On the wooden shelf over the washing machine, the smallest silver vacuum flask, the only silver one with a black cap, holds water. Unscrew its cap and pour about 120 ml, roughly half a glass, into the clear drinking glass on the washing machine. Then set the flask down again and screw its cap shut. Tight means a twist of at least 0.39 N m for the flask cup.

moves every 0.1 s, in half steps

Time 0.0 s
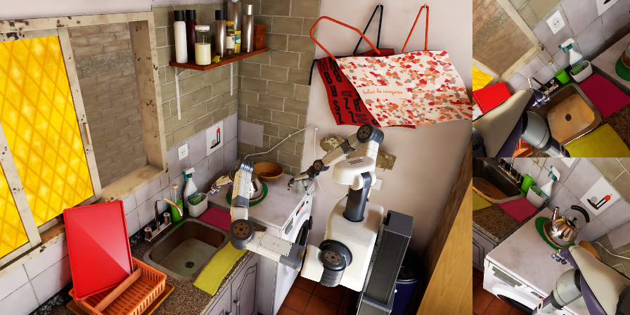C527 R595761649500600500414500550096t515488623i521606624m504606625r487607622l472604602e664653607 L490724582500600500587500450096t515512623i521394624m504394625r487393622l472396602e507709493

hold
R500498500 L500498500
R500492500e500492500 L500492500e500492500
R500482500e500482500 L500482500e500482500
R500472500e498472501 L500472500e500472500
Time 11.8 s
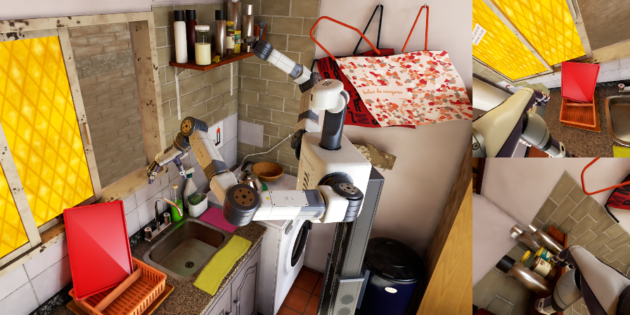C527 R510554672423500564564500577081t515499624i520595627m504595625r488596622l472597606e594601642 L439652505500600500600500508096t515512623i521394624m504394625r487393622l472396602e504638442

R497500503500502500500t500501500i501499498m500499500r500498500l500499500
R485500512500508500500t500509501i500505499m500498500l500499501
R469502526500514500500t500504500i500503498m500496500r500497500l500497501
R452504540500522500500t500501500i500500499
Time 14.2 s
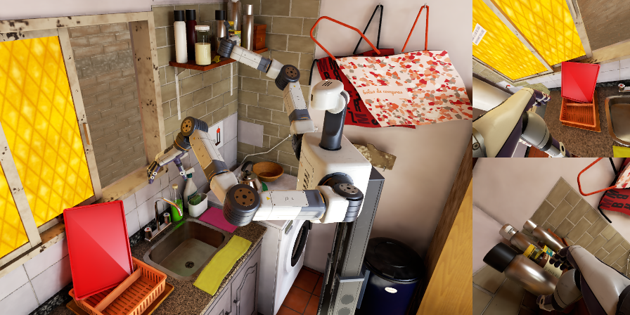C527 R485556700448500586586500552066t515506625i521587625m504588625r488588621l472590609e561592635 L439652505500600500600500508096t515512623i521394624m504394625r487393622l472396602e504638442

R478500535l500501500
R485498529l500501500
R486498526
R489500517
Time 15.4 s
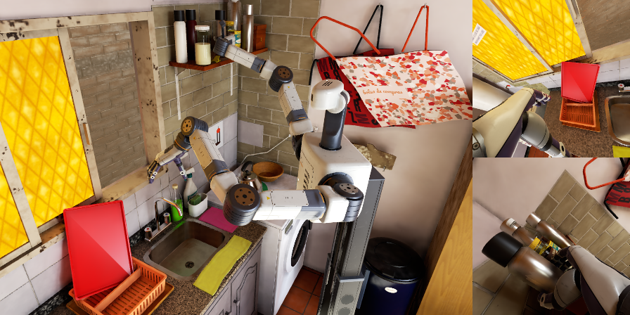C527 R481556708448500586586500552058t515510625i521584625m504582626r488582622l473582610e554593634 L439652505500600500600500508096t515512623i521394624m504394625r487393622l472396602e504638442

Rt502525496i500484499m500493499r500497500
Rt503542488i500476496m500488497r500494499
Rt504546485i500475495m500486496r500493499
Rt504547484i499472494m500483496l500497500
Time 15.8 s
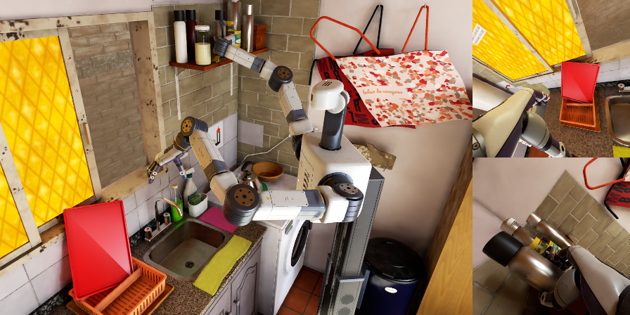C527 R481556708448500586586500552053t515514624i521582625m504582625r488582622l473579609e554593634 L439652505500600500600500508096t515512623i521394624m504394625r487393622l472396602e504638442

Rr500492499l500498500
Ri499471494l500498500
Rl500498500
R500498500
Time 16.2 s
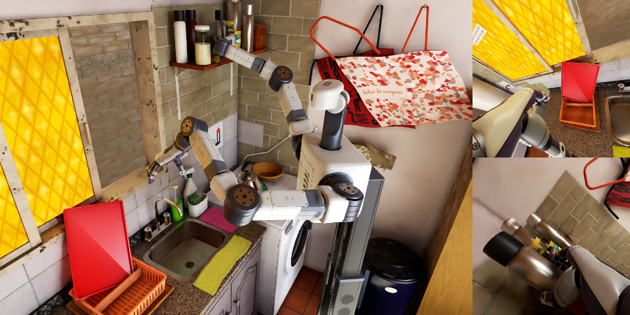C527 R481556708448500586586499552053t515514625i520581625m504582625r487581622l473578609e554593634 L439652505500600500600500508096t515512623i521394624m504394625r487393622l472396602e504638442

R499490498499498503500
R499482496499496503500
R499478485501486502500
R500480477501476502500
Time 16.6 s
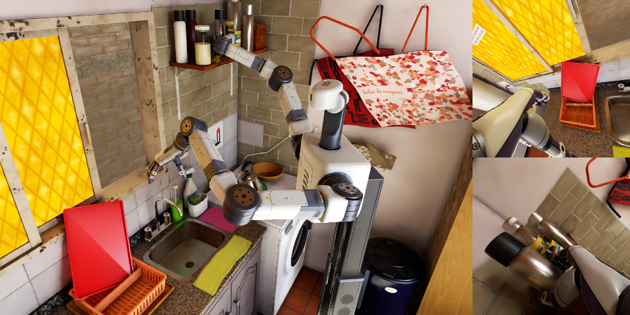C527 R480555708445500583583500555052t514514625i519581625m503581625r487581621l472578609e555593634 L438652506500600500600500508096t515512623i521394624m504394625r487393622l472396602e504638442

R502486470501470502500t505547483l500498500
R505494471501468502500
R502504474501472502500
R498508482502476499500
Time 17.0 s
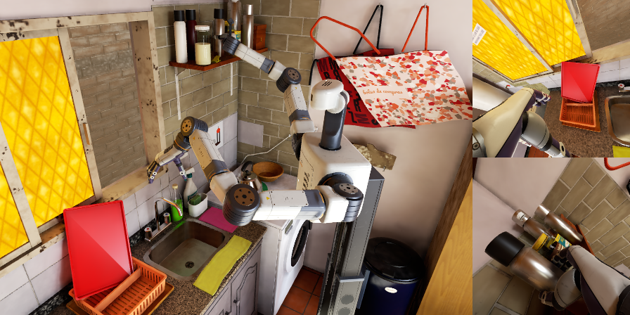C527 R479554702428500569569501572052t514514625i519581625m503581625r487581621l472577609e565596640 L439652505500600500600500508096t515512623i521394624m504394625r487393622l472396602e504638442

R496508489502486499500
R498508494t504537490i501479496m501488497r501494499l500498500
Rt501513498i500493499m500496499r500498500l500499500
Rt500499500i500501500m500501500r500501500l500501500
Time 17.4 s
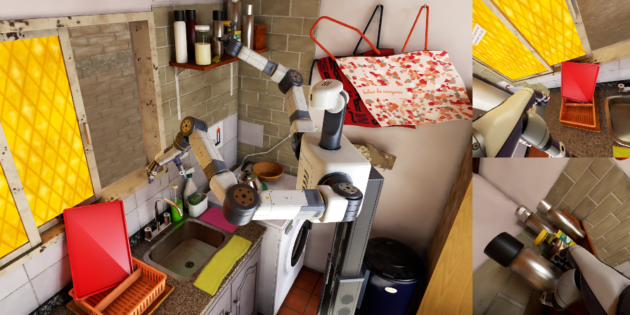C527 R478556700424499565565500576053t514513624i520581625m504581625r488581621l473577609e568599642 L438652505500600500600500508096t515512623i521394624m504394625r487393622l472396602e504638442

Rt500498500i499504500m500503500r500503500l500503500
Rt500496500i499505500m500505500r500505500l500505500
R500502500t501489499i500511500m500511500r500511500l500510500
Rt501491499i501506500m500506500r500506500
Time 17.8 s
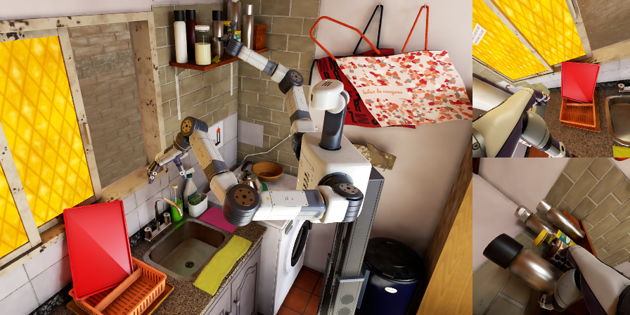C527 R478556700424499565565500576066t514506624i519588625m503588625r487588622l472584609e568599642 L439652505500600500600500508096t515512623i521394624m504394625r487393622l472396602e504638442

Rt501497500i502500500m501501500r500501500
R496500501t500502501r500498500
R487500511t500503501l500502500
R474500524m500499500
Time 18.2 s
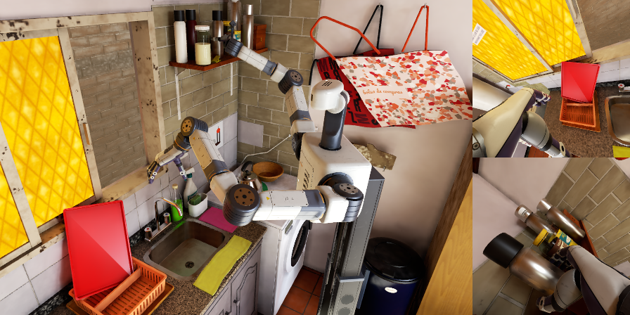C527 R477556701424499565565500576070t515504625i521588625m504589625r487589622l472590609e567599642 L439652505500600500600500508096t515512623i521394624m504394625r487393622l472396602e504638442

R464500531
R462502532t500501500
R476500521
R492500507
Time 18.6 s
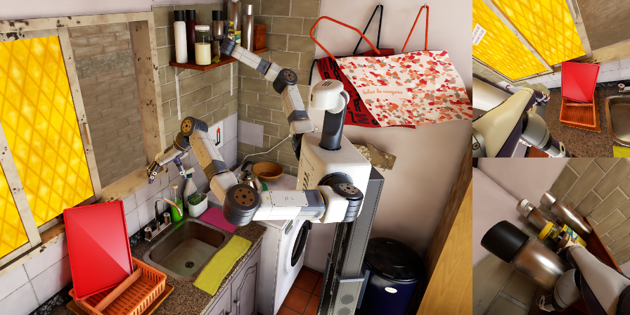C527 R471556707424499565565500576068t515505625i521588625m504589625r487589622l473589609e560597639 L439652505500600500600500508096t515512623i521394624m504394625r487393622l472396602e504638442

Rl499502499
Rt500503500i500495500m500495500r500495500
hold
R497500499t500503500i500495500m500495500r500495500l500502499
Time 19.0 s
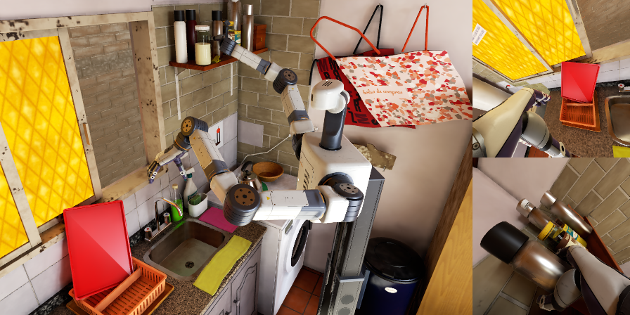C527 R471556707424499565565500576062t515507625i521584625m504585625r487585622l473589609e560597639 L439652505500600500600500508096t515512623i521394624m504394625r487393622l472396602e504638442

Rt500503500i500495500m500495500r500495500
Rt500503500i500495500m500495500r500495500
Rt500503500i500495500m500495500r500495500
Rt500504500i500495500m500495500r500495500
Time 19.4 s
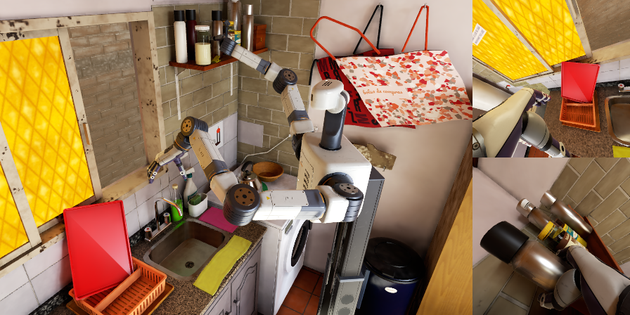C527 R471556707424499565565500576053t515510625i521578625m504579625r487579622l473588609e560597639 L439652505500600500600500508096t515512623i521394624m504394625r487393622l472396602e504638442

Ri500495500m500495500r500495500
Rt500499500i500495500m500495500r500495500
Ri500495500m500495500r500495500
Ri500495500m500495500r500495500
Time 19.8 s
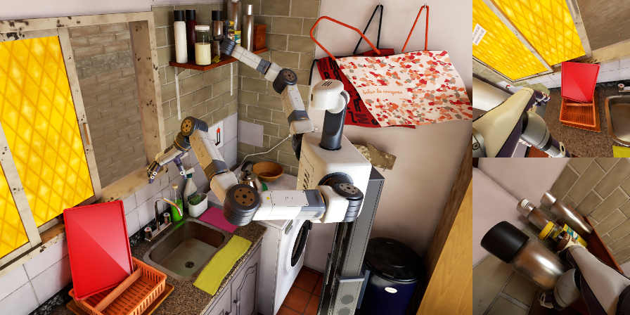C527 R471556707424499565565500576046t515511625i521572625m504572625r488573622l473588609e560597639 L439652505500600500600500508096t515512623i521394624m504394625r487393622l472396602e504638442

Ri500495500m500495500r500495500
Ri500495500m500495500r500495500
Ri500495500m500495500r500495500
Ri500495500m500495500r500495500
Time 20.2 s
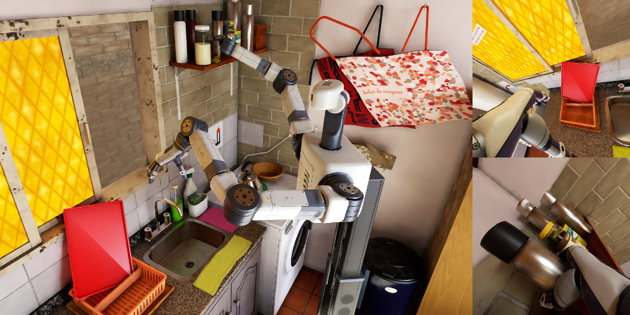C527 R471556707424499565565500576041t515510625i521566626m504566625r488567622l473588609e560597639 L439652505500600500600500508096t515512623i521394624m504394625r487393622l472396602e504638442

Ri500501500m500495500r500495500
Ri500501500m500495500r500495500
Rm500495500r500495500
Rm500495500r500495500
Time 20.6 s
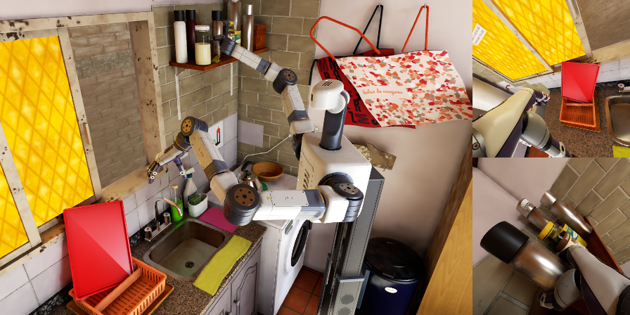C527 R471556707424499565565500576038t515510625i521567626m504560626r488561622l473588609e560597639 L439652505500600500600500508096t515512623i521394624m504394625r487393622l472396602e504638442

Rm500495500r500497500
Rm500494500r500500499
Rm500494500
Rt501512499i500494499m500498499r500498499l499502499
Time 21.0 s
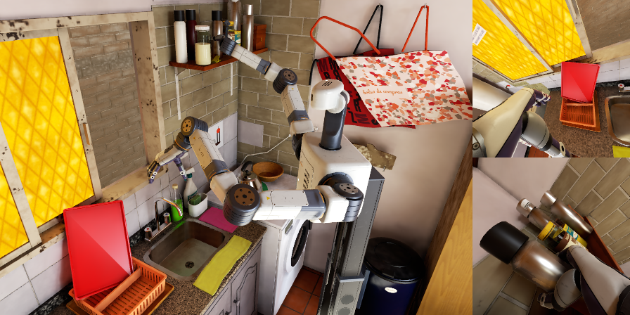C527 R471556707424499565565500576036t515510625i521566626m504554626r488560621l473588610e560597639 L439652505500600500600500508096t515512623i521394624m504394625r487393622l472396602e504638442

Rt502531494i499485495m500494495l499501500
Rt504546486i499478491m501489492r500496499
Rt504544484i499477490m501487492r500494498l500499500
Rt503539486i499480492m500489494r501493497l501497501
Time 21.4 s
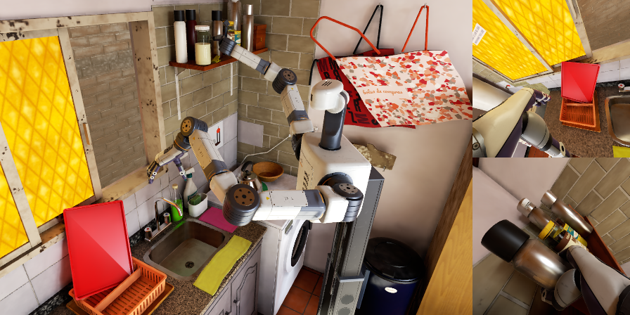C527 R470556707424499565565500576019t516523622i520560623m506553623r488559621l472588610e560597639 L439652505500600500600500508096t515512623i521394624m504394625r487393622l472396602e504638442

Rt502536488i500482494r501493497
hold
Ri500481494r500495498l501499500
hold
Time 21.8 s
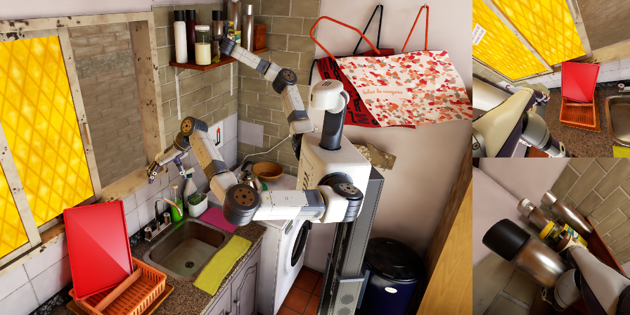C527 R470556707424499565565500576019t516522622i521561623m503552623r488558620l473588610e560597639 L439652505500600500600500508096t515512623i521394624m504394625r487393622l472396602e504638442

R506498498 L502500499500502500500t500499500i500501500r500502500l500501501
R516490490 L507508495500508500500t500494502i500503501m500502500
R531480479 L512516492500518500500t500497501i500503501m500504500r500503500l500502501
R550474461498500501500t501536488i501480493m502490496l502500500e546492503 L521522486500526500500r500502500
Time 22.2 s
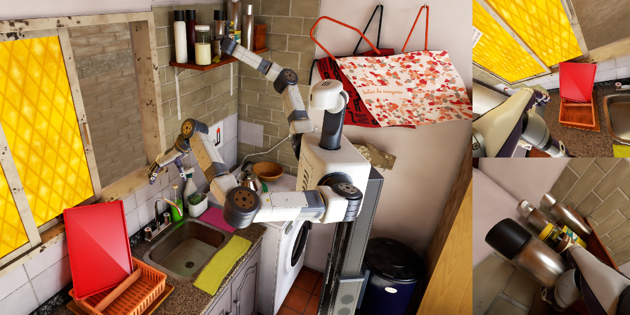C527 R472555707424499565565500576019t516522622i519561623m502552623r487557620l472587610e563598640 L439653505500600500600500504096t515509624i521396625m504395625r488395622l472397603e504640440

R571474448497498499500 L528526482500532500500t500498500i500503500m500504500r500504500l500502501
R586478443497494499500 L531528479500534500500t500493502i500504501m500501500l500502501
R594486442498492501500t501536488 L529530479502536499500t500496500i500504500m500504500r500504500l500501500
R597492445500488500500 L526530484502536499500t500489502i500506501r500503500l500503502
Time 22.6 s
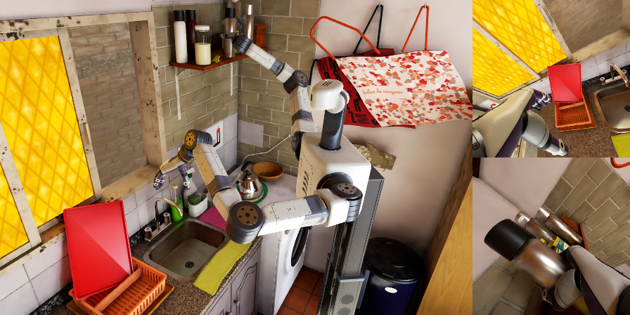C527 R489552695422500562562501578019t515523622i519561623m503553624r487558620l472588610e577601644 L445660501500600500597500478088t515503625i521402626m504399625r488400622l472400604e507646430

R594500446499484498500 L525532487500536500500t500499499i500502499m500504500r500504500l500499500
R588506442499480498500e560562526 L524532485500536500500t500498500i500501500m500502500r500504500l500504502
R578510437499480498500t501535489l501500500e544562523 L522528484500534500500t500483500i500509501m500506500
R549504453499486498500e509548520 L514516487500522500500t500498500i500503500m500502500r500501500
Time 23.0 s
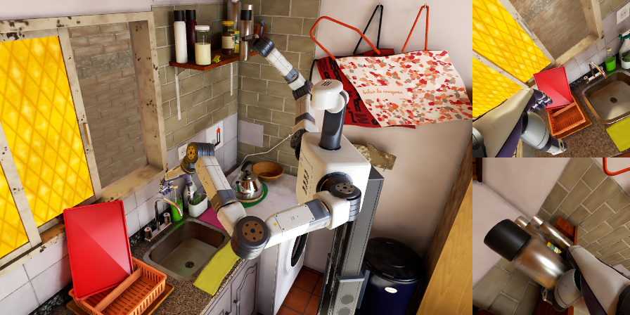C527 R507553683414499551551501586019t515523622i519561623m503553624r487558620l472588610e589615650 L450666499500600500588500453075t515496626i521407626m504404625r488405622l472403606e510653423

Re478530516 L506506492t500486500i500508500m500505500
Re468520511 Lt500511498i500495499m500499500
R492500503e467518509
R496504495499496498500e469522509 L500504500502502499500t500509499i500497499m500501500r500502500l501503501
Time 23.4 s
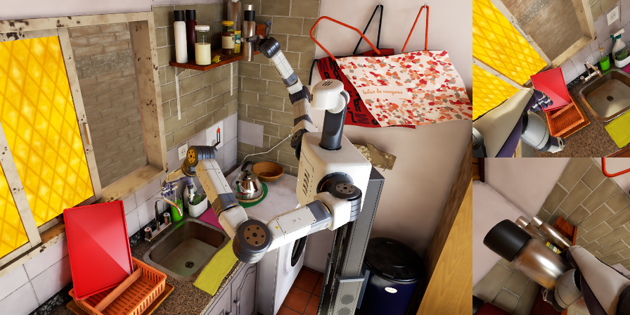C527 R509554680413500549549501587019t514522622i519561623m503553624r487558620l472589609e583621653 L450667498500600500587500450075t515497625i521407626m504406625r488405622l472404606e511654422

R501520466500484500500 L513514494502516499500m500502500
R499536437500470500500i501481494 L526524484500528500500i500501500r500502500
R483544427500462500500 L529528479500534500500l500502501
R463552430499460498500 L526530478500536500500
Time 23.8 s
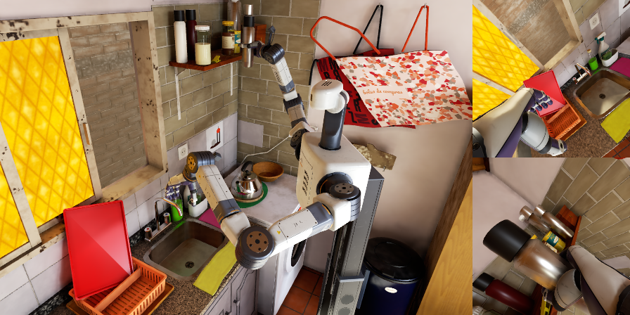C527 R508559672407499536536501593019t514523622i520561623m503553624r487558620l472589609e576633657 L454671497500600500579500439076t515499625i521408625m504408625r488407621l473407607e513658418

R448558436499462498500 L521532482500536500500e519518474
R444558441499462498500 L521532486500536500500l500499500
R445558441499462498500 L523532486502536499500l500498499
R451556439499462498500 L526532484501536497500
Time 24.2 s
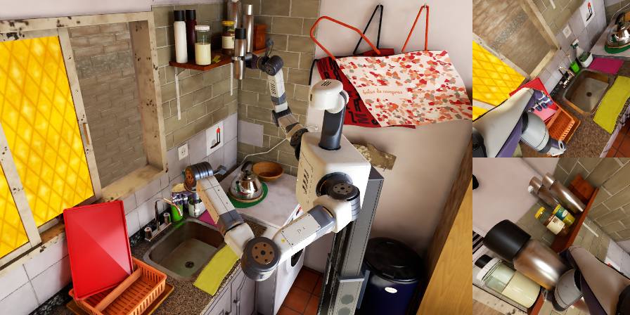C527 R496573656400499505505501600019t514522622i520561623m503553624r487558620l472589609e562650656 L459678493500600500557500418076t515499625i521408625m504408625r488407621l473407608e518662413

R454554435499462498500e443568482 L528528482500536500500
R454554435499462498500e452568478 L528528482500534500500
R450556435499460498500e453574474 L528530482500536500500
R449556439502462499500e457570468 L524532485500536500500
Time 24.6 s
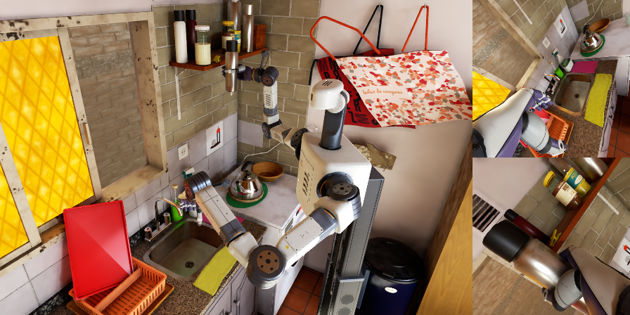C527 R486586642403499477477501597019t514522622i520561623m503553624r487558620l472589609e550666651 L465684490499600500534500406076t515499625i521408625m504408625r488407621l473409609e521666410

R447558438501462497500e464568468 L524532485500536500500
R447556438499462498500i500482494m502489494r501494498l501500500e472564467 L524530485499534498500
R449554437499462498500e475560464 L526530484499534498500
R450554437502462499500 L526530483500536500500
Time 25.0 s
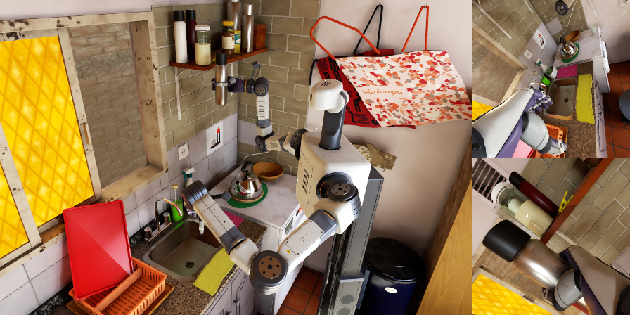C527 R474598628413499451451501587019t514523622i520561623m502553624r487558620l472590609e543680643 L470691487500600499508500400076t515499625i521408625m504408625r488407621l473409609e523670409

R450554437502462499500 L526530483502536499500
R450558435501462497500 L526530484500536500500
R452564436501464497500 L524530485500536500500
R454570435500468500500 L526532484499536498500
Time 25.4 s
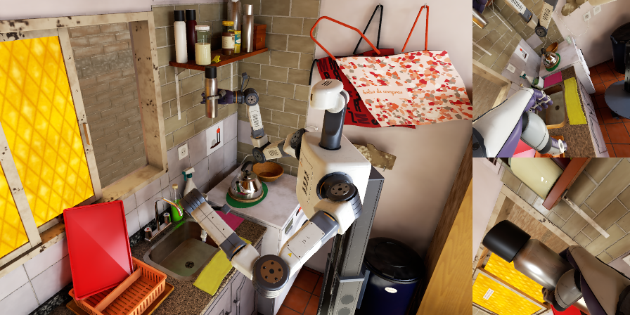C527 R464612614429499429429501571019t514523622i520561623m502552624r488558620l472590609e539692634 L475698484499600500481500402076t515499625i521408625m504408625r488407621l473409609e524673409

R463574437500474500500 L527530486499534498500
R469578437502478499500 L525528487500534500500
R478584436502482499500 L524526490500536500500
R485588439502488499500t502534490l499500500 L520522495500536500500
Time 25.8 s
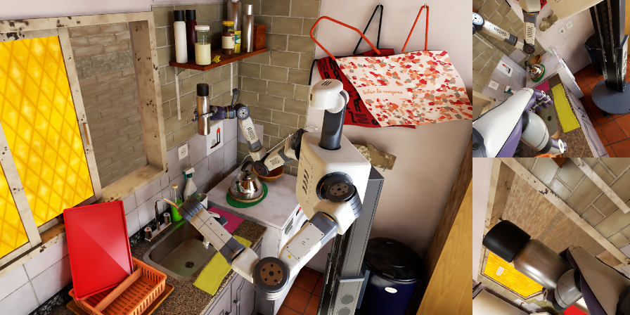C527 R458626602441498419419500559019t514523622i520561623m502553624r488558620l472590609e542705624 L479703482500600500460500408076t515499625i521408625m504408625r488407621l473409609e525676410

R493592443501492497500 L514518504500536500500
R499592448 L508514510500536500500
R504594450501502497500 L504508518500534500500
R508596451502506499500 L502506523500536500500
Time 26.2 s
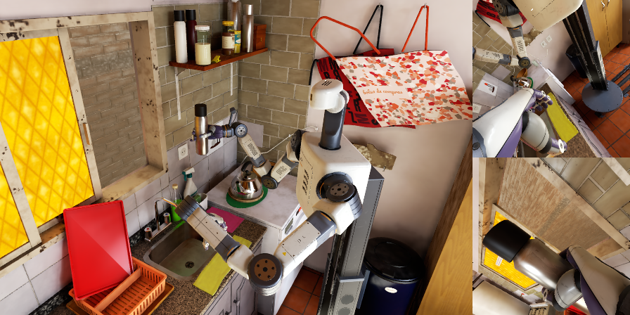C527 R456649589444499417417501556019t514522622i520561623m502552623r488558620l471590609e552719611 L481707484500600500435500424076t515499625i521408625m504408625r488407621l473409609e521677415

R510594450502506499500 L500504523498536501500e471488538
R511594452504506499500 L500504523498534501500e469476534
R511596452503506497500 L500504523500534500500e471470531
R511598452501506497500 L500504523500536500500e471468533
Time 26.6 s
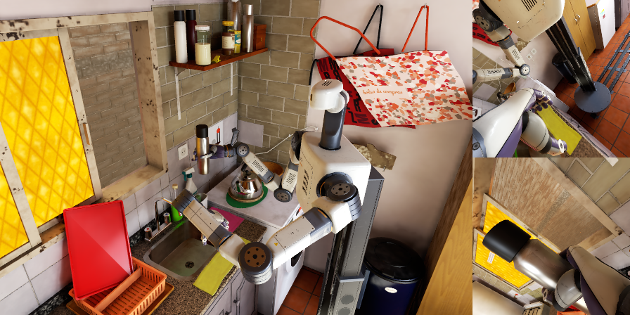C527 R458670579440500420420500560019t514522622i520561623m502552623r488558620l471590609e567728597 L481708489500600500417500444076t515499625i521408625m504408625r488407621l473409609e515673422

R511596452502506499500e579516464 L500504523500536500500e472468535
R511598452502506499500e579504489 L500504523500536500500e475468536
R510596454502506499500e570496505 L500504523500536500500e476468536
R510594454500506500500i500483495r501493497l501501500e557498493 L500504525500536500500e477468538
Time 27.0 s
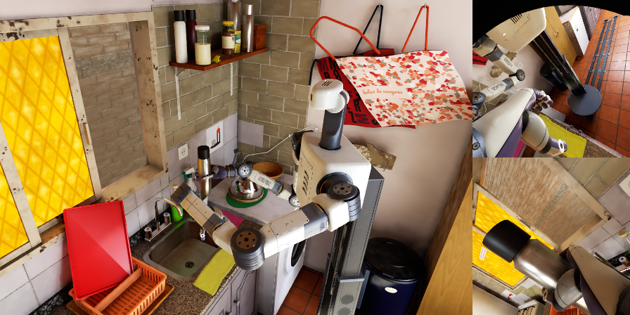C527 R459692569437500423423500563019t514522622i520561623m502552623r487558620l471590609e583730592 L481709494500600500405500468076t515499625i521408625m504408625r488407621l473409609e509666430

R511596452499506498500 L500504523500534500500e480470539
R510598450501506497500 L500504523500534500500e480466541
R508594451502506499500 L499506522500536500500e482466545
R509596452502506499500t504534490r500494498l501499500 L500506523500536500500e484468546
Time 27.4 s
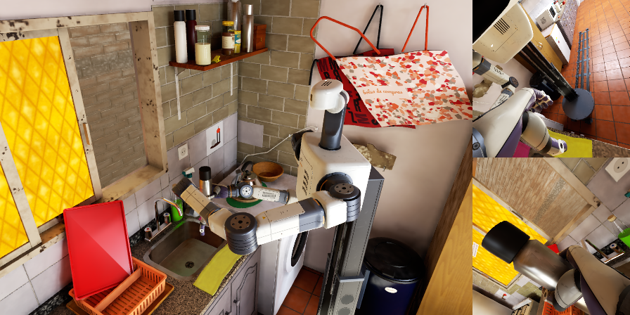C527 R461713559433499425425500567020t513522622i521562624m502552623r488558620l472591609e592730585 L480711499500600500400500493076t515499625i521408625m504408625r488407621l473409609e505659439

R510596454501506497500 L500504523500536500500e486468545
R511596452501506497500 L498504526501536502500e487472547
R511594447502506499500t504535489i499481493m503488493r501493497l500496501 L500504525501536502500e492484543
R513592445502506499500 L500504523500534500500e495494542
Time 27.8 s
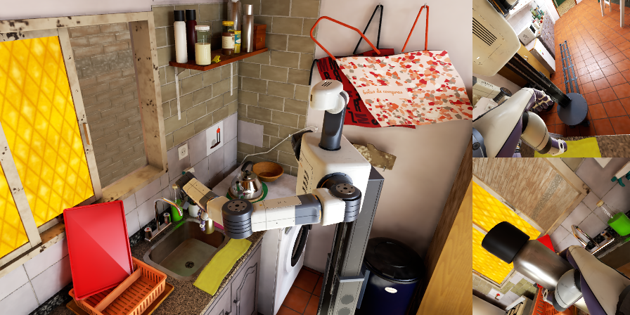C527 R463734549430500429429500570019t513522622i520561623m505552623r487558620l472589609e595731578 L480712504500600500402500520076t515499625i521408625m504408625r488407621l473409609e502654449

R512588438502506499500m500490495 L499504522500536500500e496498544
R515584433501506497500t505535490i500481493m497492497l502499500e489504462 L500506523500536500500e496498544
R517576428501506497500i500481493l501499500e484506467 L500504523500536500500
R520572423501508497500m500491496e479506471 L500504523498534501500
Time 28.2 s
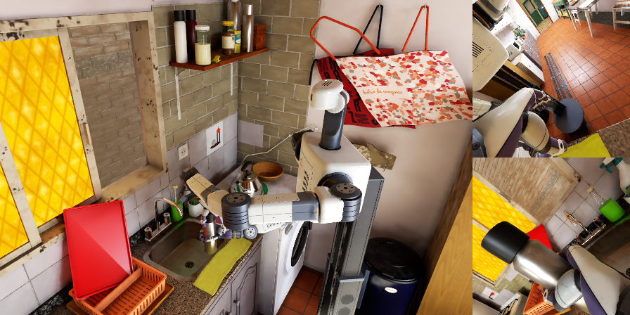C527 R466753535427500432432501573019t513522622i522560623m505552623r488557619l473586610e592731571 L479713509501600500411500545076t515499625i521408625m504408625r488407621l473409609e502654458

R522562418502508499500m500490495l499500500e471504472 L500502523499534503500
R524560416502506499500t506535490l499500500e466504474 L500506523500534500500
R520548430501504497500e463504479 L500504519500528500500
R515536446501504497500e468502486 L501502515500522500500
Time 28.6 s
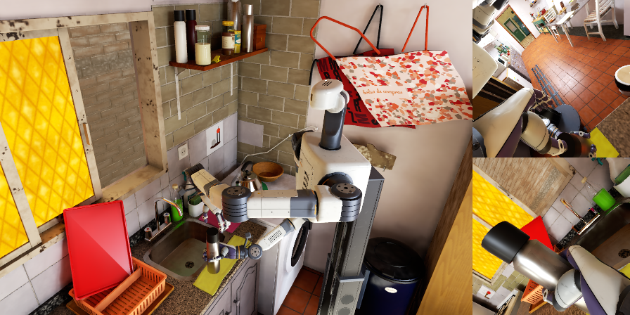C527 R470765518424500435435500576019t513522622i522560623m505552623r487557619l472586610e585732566 L479714514500600500424500565076t515499625i521408625m504408625r488407621l473409609e502653465

R508518474e482502491 L501500508
R503504490e496502495 L501500504
Re502500499
hold
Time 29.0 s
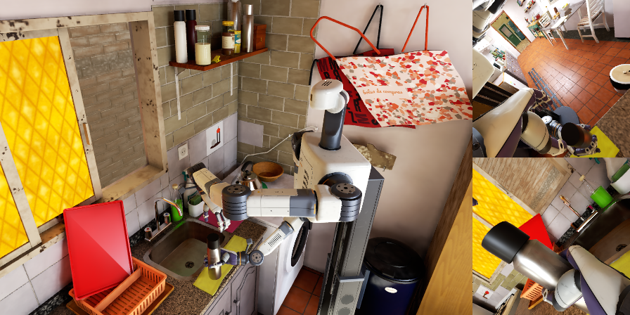C527 R471768515423500436436500577019t513522622i522560623m505552623r487557619l472586610e582732565 L479714515500600500427500568076t515499625i521408625m504408625r488407621l473409609e502652467

Rm500490494r501495498
hold
R502498499
Ri498480493m502490495r500496499
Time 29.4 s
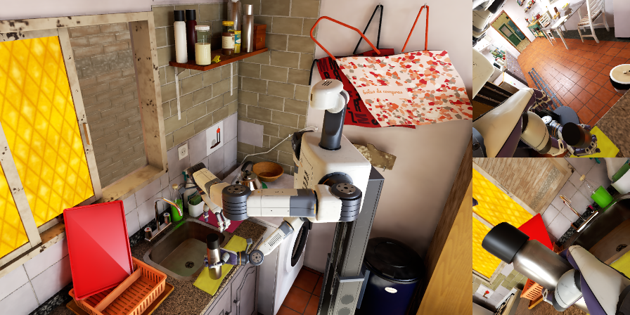C527 R471768515423500436436500577018t513522622i522560623m503551622r488556619l472586610e582732565 L479714515500600500427500568076t515499625i521408625m504408625r488407621l473409609e502652467

hold
hold
Rt508536489i501481492m498493497l501498500
B500500497
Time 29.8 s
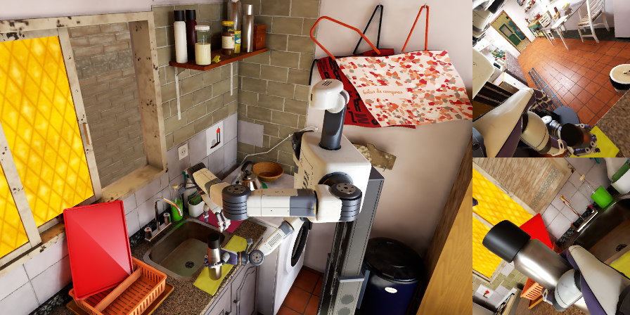C527 R471768515423500436436500577018t514522622i520559623m507550622r488556619l472585610e582732565 L479714515500600500427500568076t515499625i521408625m504408625r488407621l473409609e502652467

Rt507536489 B500500489
Rt505536489m499491496l500499500 B500500479
Rl500499500 B500500468
Rm499491495l500499500 B500500457
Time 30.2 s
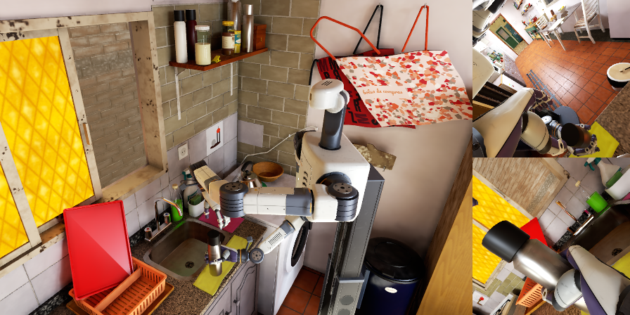C527 R471768522419500441441500581018t515522622i522559622m505551623r488556619l472583610e585732566 L479714521500600500431500572076t515499625i521408625m504408625r488407621l473409609e499652472

B500500448
R503496501 B500500440
Rm502490495l501499500 B500500434
B500500428
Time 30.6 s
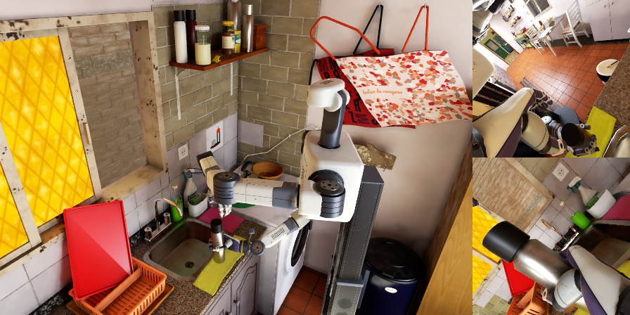C527 R474768544410500455455500590017t515522622i522559622m503550622r487556619l473583610e594732568 L481714542500600500444501583076t515499625i521408625m504408625r488407621l473409609e493652491

B500500423
B500500422
B500500419
Rt505536489i498481493m502489494r500498500 B500500420
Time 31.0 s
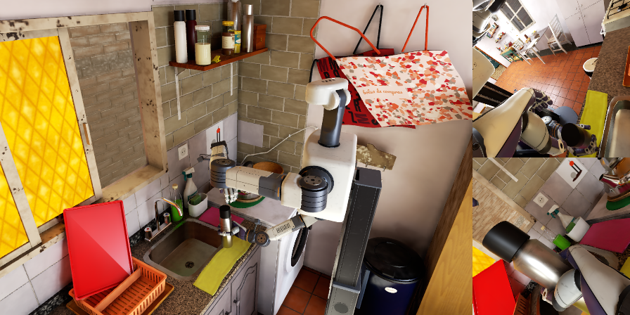C527 R484768573403500478478500597017t515522622i522559622m503550622r487556619l473582610e606732568 L490714570500600499466501594076t515499625i521408625m504408625r488407621l473409609e489652516

B500500423
B500500425
R501498497502500499500t506536489m499494498r501497499l500499500 B500500430
B500500437
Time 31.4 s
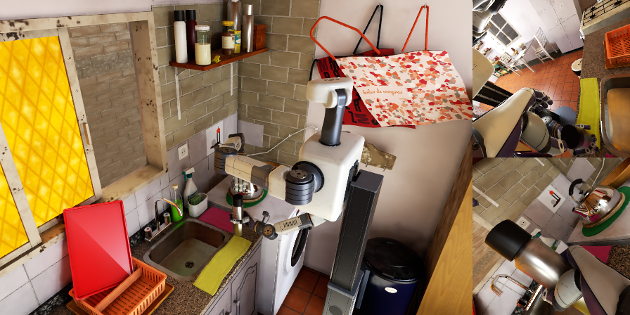C527 R499768597400500500500500600017t515522622i518559622m506549622r487555619l473582610e617732565 L505714593500600499487501599076t515499625i521408625m504408625r488407621l473409609e491652541

Rm499494497 B500500445
Rt505536489m500492496 B500500453
Rm500492495r500498500l500499500 B500500461
B500500472
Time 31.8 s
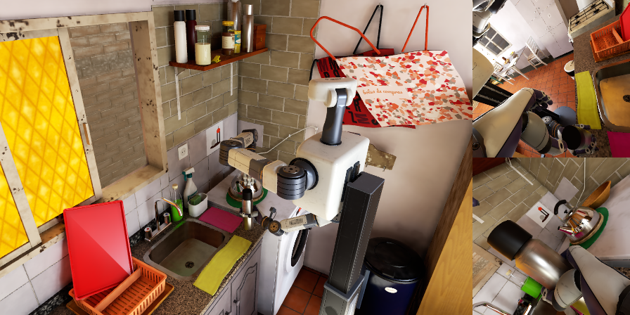C527 R512768611401500514514500599017t515522622i517559622m505549622r488554619l473581610e624732562 L517714606500600499502501600076t515499625i521408625m504408625r488407621l473409609e496652557

B500500484
B500500494
hold
hold
